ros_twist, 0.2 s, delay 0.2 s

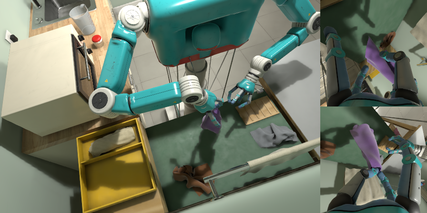R 359 -63 1065, -1 45 -89, 11 89 45, 0, tips 0 7 120, 75 0 121, 0 20 120, -75 0 121. L 295 98 893, 46 -67 -59, 83 56 2, 40, tips 0 27 123, 92 0 112, 0 -26 123, -90 0 114. Base. Camera 670 -264 1773, -48 0 -88, 25 96 -14

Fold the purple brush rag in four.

right_twist: {linear: {x: -0.005, y: -0.003, z: -0.005}, angular: {x: 0.00, y: 0.00, z: 0.00}}
right_gripper: {position: 0.000}
right_thumb: {thumb_x: 0.000, thumb_y: 0.000, thumb_z: 0.000}
right_index: {index_x: 0.000, index_y: 0.000, index_z: 0.000}
right_middle: {middle_x: 0.000, middle_y: 0.000, middle_z: 0.000}
right_ring: {ring_x: 0.000, ring_y: 0.000, ring_z: 0.000}
left_twist: {linear: {x: -0.001, y: -0.005, z: 0.001}, angular: {x: 0.02, y: 0.00, z: 0.03}}
left_gripper: {position: 0.040}
left_thumb: {thumb_x: 0.000, thumb_y: 0.000, thumb_z: 0.000}
left_index: {index_x: 0.000, index_y: 0.000, index_z: 0.000}
left_middle: {middle_x: 0.000, middle_y: 0.000, middle_z: 0.000}
left_ring: {ring_x: 0.000, ring_y: 0.000, ring_z: 0.000}
cmd_vel: {linear: {x: 0.000, y: 0.000}, angular: {z: 0.00}}
